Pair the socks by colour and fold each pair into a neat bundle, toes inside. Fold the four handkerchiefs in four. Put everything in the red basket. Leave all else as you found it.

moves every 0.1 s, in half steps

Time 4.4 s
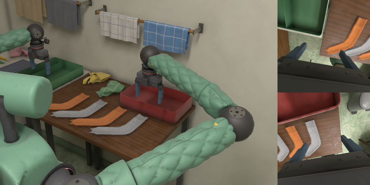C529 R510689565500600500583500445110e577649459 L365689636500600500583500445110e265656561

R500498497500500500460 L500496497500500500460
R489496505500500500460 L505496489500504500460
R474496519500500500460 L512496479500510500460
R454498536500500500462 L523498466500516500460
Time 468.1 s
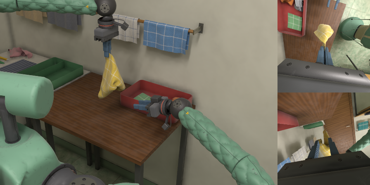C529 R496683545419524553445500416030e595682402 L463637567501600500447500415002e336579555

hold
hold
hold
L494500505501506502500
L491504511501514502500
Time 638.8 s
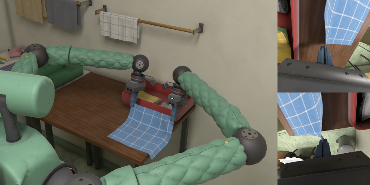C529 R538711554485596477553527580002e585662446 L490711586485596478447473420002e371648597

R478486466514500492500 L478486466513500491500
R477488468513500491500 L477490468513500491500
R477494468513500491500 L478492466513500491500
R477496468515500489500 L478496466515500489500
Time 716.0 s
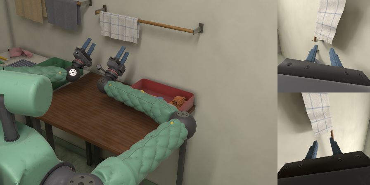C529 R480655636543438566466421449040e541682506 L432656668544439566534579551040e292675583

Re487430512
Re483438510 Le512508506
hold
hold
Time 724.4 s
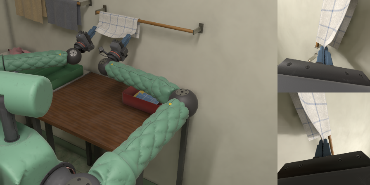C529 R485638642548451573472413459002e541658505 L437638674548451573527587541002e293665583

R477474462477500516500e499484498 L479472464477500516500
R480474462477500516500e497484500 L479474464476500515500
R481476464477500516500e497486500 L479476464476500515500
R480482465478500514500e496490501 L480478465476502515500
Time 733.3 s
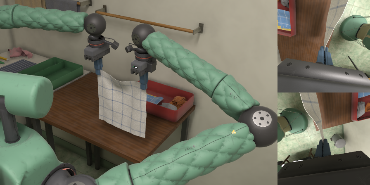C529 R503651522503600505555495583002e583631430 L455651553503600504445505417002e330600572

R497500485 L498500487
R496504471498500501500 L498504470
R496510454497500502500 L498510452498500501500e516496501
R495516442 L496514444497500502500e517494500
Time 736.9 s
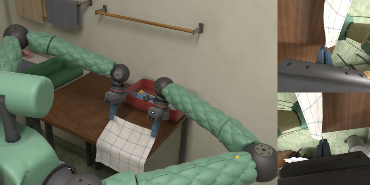C529 R516710524483595474552531579002e590664430 L468710556483595475448469421002e356624590

R528504546495500504500 L528506546495500504500e534524510
R530502548497500502500 L528504546e536524509
R528502546498500501500 L528502546498500501500e537522507
R530502545 L530502548498500501500e537520507
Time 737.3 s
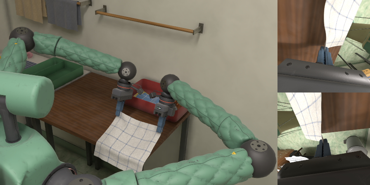C529 R522712534481594472552534579002e589665436 L475711566481594472448466422002e362627591

R531502547 L530502548e539520506
R530502548500500500500 L530502545e538520505
R528500546 L530502545e538522505
R528500546 L530502548e541522505
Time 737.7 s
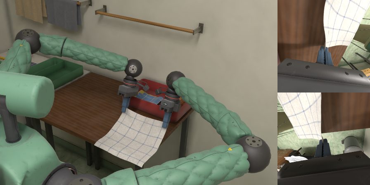C529 R529712544481594471552535578002e587666442 L481712576481594471448465422002e368630591

R528500546 L530500548e542520504
R530500548 L530500548e544520503
R531500547 L530500545e544522503
R528500546 L530500545e546524502
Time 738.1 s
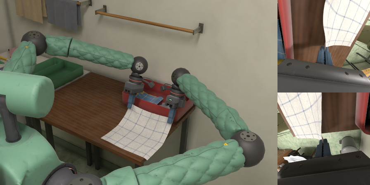C529 R536713554481594471552535578002e585666449 L488713586481594471448466422002e374632592

R524498537 L524498537e540520501
R516498528 L516498528
R507496513 L508496514
hold
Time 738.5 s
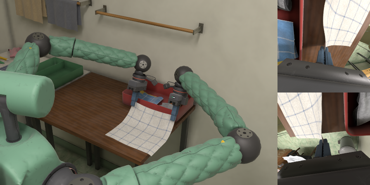C529 R539713559481594471552534578002e583666453 L492713591481594472448466422002e378633592

R499496498
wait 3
R497498500
L497496500
hold
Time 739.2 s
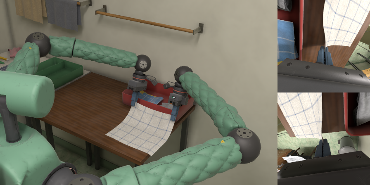C529 R539713560481594471552534578002e583666453 L491713591481594472448466422002e378633592

R497496500
L497498500
hold
R494494495502500499500 L494496495502500499500
R489490488505500496500 L491490487505500496500
R484484477510500493500 L484484477508500494500
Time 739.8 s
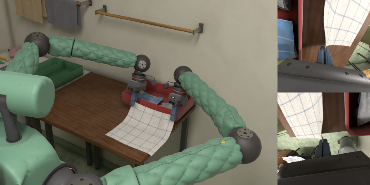C529 R538713559482595473552533579002e583666452 L491713590482595473448467421002e377633592

R479480468513500491500e510490476 L478480469513500491500e478482496
R475480462515500489500e511486470 L473480463516500488500
R473482463515500489500 L474482460516500488500
R473488463517500490500 L475488462515500489500
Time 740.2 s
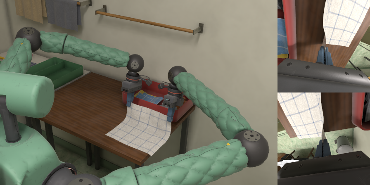C529 R534710552488598481554522581002e586662444 L487710584488598482446478419002e368626590

R474494464517500490500 L474494464516500488500
R475498462519500489500 L473498463519500489500e474484494
R472500461518500487500 L473500463519500489500e475480493
R472500461521500488500 L474502460519500486500e477482492
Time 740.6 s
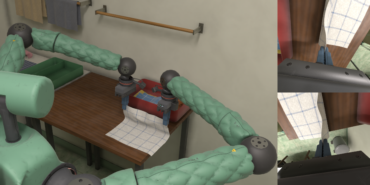C529 R529709545496600494555507583002e589662435 L482709577496600494445493417002e360622588

R474504460521500488500 L474504460519500486500
R474506460521500488500 L472506461519500486500
R473506463519500486500 L474504464519500486500
R473508463518500487500 L475508462519500486500e487486492
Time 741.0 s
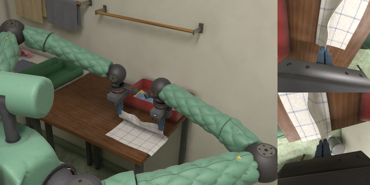C529 R524711537505599509555490583002e591662427 L476711569506599509445510417002e354617586

R474510464518500487500 L474510464519500489500e494486492
R475516466519500489500 L474516464519500489500e496490495
R475520466517500490500 L475520466516500488500e499496498
R477524465516500488500 L475524466516500488500
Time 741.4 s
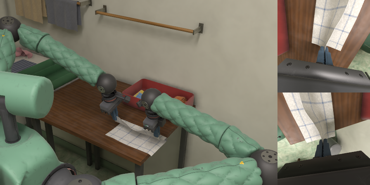C529 R519715529515596524553472580002e592663421 L471714560516596523447528420002e351614584

R477524468516500488500e502512489 L478526466516500488500
R478526469516500488500e505516486 L479528468517500490500
R479530471516500488500e505518489 L479530471517500490500
R481528474513500491500 L482526476513500491500
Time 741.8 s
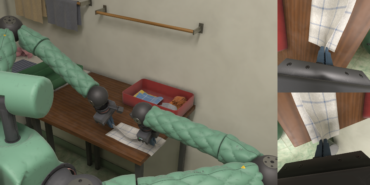C529 R515721522523591535550458576002e593666417 L467721554523591535450542424002e353613584

R484522482510500493500 L486520481510500493500
R489514488 L489514488506500495500
L493506493
hold
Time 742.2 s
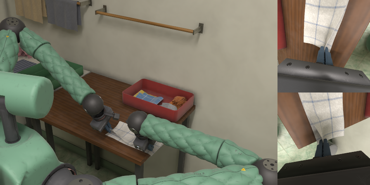C529 R513724520526589539549454574002e593668417 L465724551526588539451547426002e355615585

R497496500502500499500
hold
hold
hold
hold
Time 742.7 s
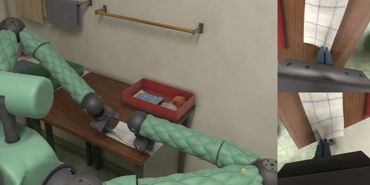C529 R513724520526588539549453574002e593668417 L465724551526588539451547426002e355615585

R497496500500500500518 L499498498500500500518
hold
hold
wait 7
R493496490498500501500 L493494493498500501500
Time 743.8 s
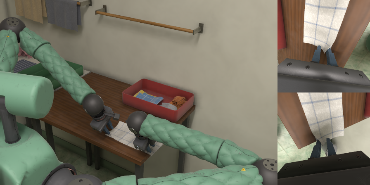C529 R513724520526588539549453574020e593668417 L465724551526588539451547426020e355615585

R488492484497500502500 L488492487497500502500
R486484481494500505500 L484486482494500505500
R487478482492500506500 L487480482492500506500
R489470485486500508500 L489470485486500508500e487486492
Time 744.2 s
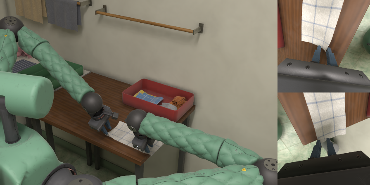C529 R511722517524590536550457575020e593667416 L463722549524590536450543425020e353613584

R491468491484500509500 L492466489484500509500
R494468495487500509500 L495468494486500508500
R495474496490500507500 L496476495490500507500
R499484498494500505500 L496484498494500505500
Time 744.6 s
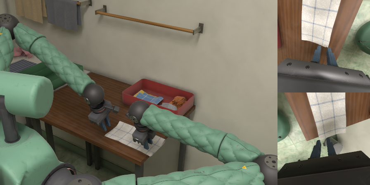C529 R510716515517595527552468579020e593663416 L462716547518595527448532421020e350610583

R497492500
hold
hold
hold
R498498501 L499496498
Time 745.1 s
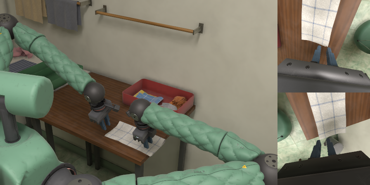C529 R509715515516595526553469579020e593663416 L462715547517595525447531421020e349610583

R499498506503500500500
R501498514507500503500e502504496
R502498523511500505500e503506493
R502498530515498507500e500504493
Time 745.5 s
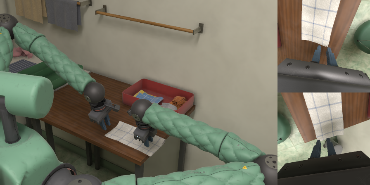C529 R510716519514594531553466578020e593663416 L462715546517595526448531421020e349610582

R504498539520498508500e502510489
R507494544523498508500e502512486
R511492549526496508500e505516479
R513490555530494511500e502516479
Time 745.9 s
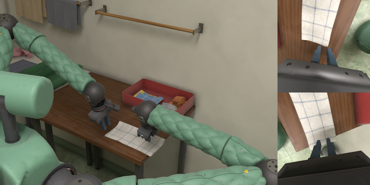C529 R512715528508588547554457573020e594664412 L462715546517595526447531421020e349610582

R513486559531494509500e505520479
R517480562536492509500e504520475
R519478560537490507500e503514473
R523474560540488508500e502514469
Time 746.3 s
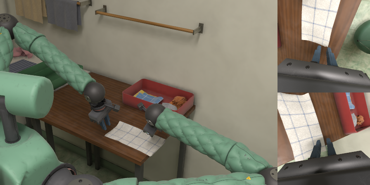C529 R515712539500577564553445565020e594667406 L462715546517595525447531421020e349610582

R524468557542486507500e502518469
R525464551542484504500e504520465
R526462543543482501500e503524466
R526464536544480500500e501520464
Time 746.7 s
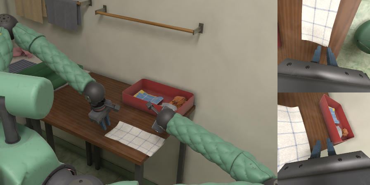C529 R522705551488552585547428551020e595670399 L462715546517595526448531421020e349611582

R523464525543478498500e502518462
R521466515541476495500e500520466 L497500500e507504503
R518466504540474493500e500516466
R517474493539472492500e499516464
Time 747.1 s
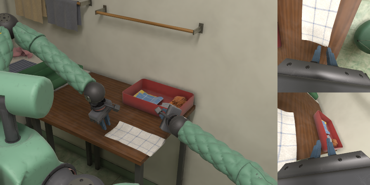C529 R526699554476529592539416537020e595673391 L462715547517595526448531421020e349610582

R513482483535470490500e499520464
R508490474533470488500e498520467 Le502508503
R507492468531470488500e498514470 Le507504503
R503502456528466484500e498514470
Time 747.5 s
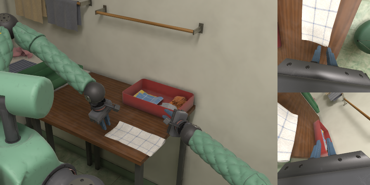C529 R529697548455509589523405521020e594676382 L462715547517595526448531421020e349610582

R505512449524466485500e497514468
R501518447519468486500e497510475
R501520447517468485500e496510478 Le506506505
R502524444512470486500e496508478
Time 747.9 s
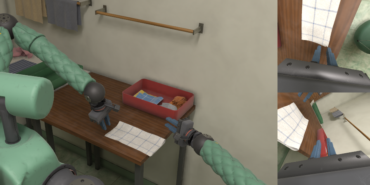C529 R530702537437503577510401512020e593678374 L462715547517595526448531421020e349610582

R499528444509472486500e496508481
R502530444509474489500
R501528447507476490500
R501528450505478489500
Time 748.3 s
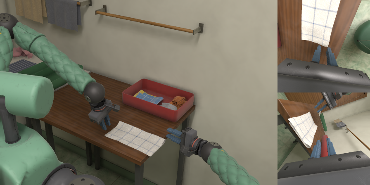C529 R530709526424505565500400507020e592679369 L462715546517595526447531421020e349610582

R503524456503480490500
R503520463503484493500
R501516470501486494500
R500510476501490494500
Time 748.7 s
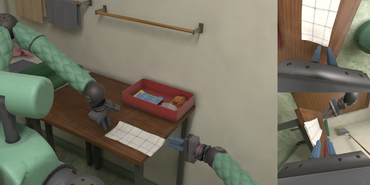C529 R531713519418508556494400505020e591680366 L462715546517595526447531421020e349610582

R499506486500494497500
R500502493
hold
R497496500
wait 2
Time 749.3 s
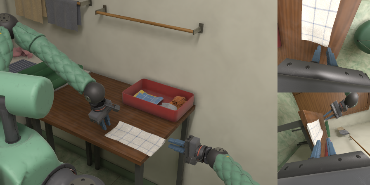C529 R532714517417508555493400505020e591680365 L462715547517595526448531421020e349610582

R496506501500500500520
R494518502501500502500
R491532504504500505500
R489540505505500506500
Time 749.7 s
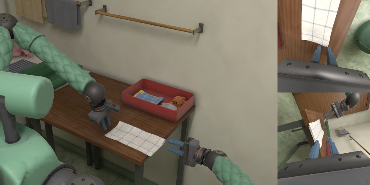C529 R531718518417506555495400504039e591681366 L462715546517595526448531421020e349610582

R487546507505500506500
R487544507505500506500
R488536504504500505500
R491526501502500503500
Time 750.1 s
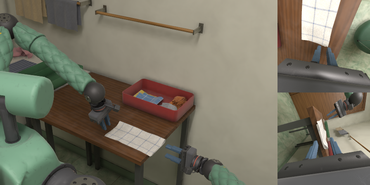C529 R529727519417501555500400501040e592687370 L462715547517595526447531421020e349610582

R494512502
hold
hold
hold
R497496500
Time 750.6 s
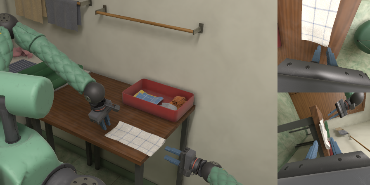C529 R528729520417500555500400500040e592688371 L462715546517595526448531421020e349610582

R492496503
R489496505
R487496507
R487496507
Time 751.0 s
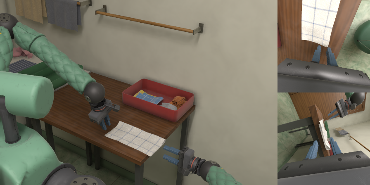C529 R527729521417500555500400500040e592688372 L462715547517595526448531421020e349610582

R487496507
R487496507
R487496507
R487498507
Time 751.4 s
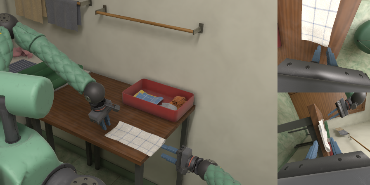C529 R525729522417500555500400500040e592689374 L462715546517595526447531421020e349610582

R487498507
R487498507
R488496504
R488496504
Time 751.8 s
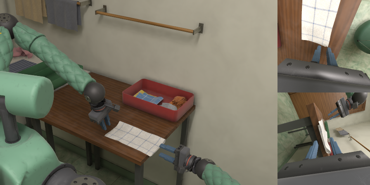C529 R523729523417500555500400500040e592689375 L462715547517595526447531421020e349610582

R487496507
R487496507
R487496507
R487496507
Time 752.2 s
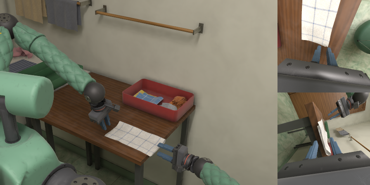C529 R521729525417500555500400500040e593690377 L462715547517595526447531421020e349610582

R487496507
R487496507
R487496507
R487496507e502502520
